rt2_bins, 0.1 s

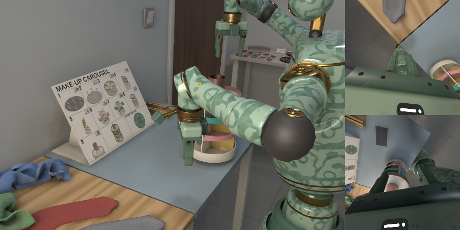R 396 -144 1126, -1 0 -100, -81 -58 1, 80. L 331 398 963, 2 -5 -100, 52 -85 5, 22. Base. Camera 33 1161 1440, 38 -84 -40, -90 -43 3

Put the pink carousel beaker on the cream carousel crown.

1 128 128 128 128 128 128 69 128 128 128 128 128 128 205 128 128 128
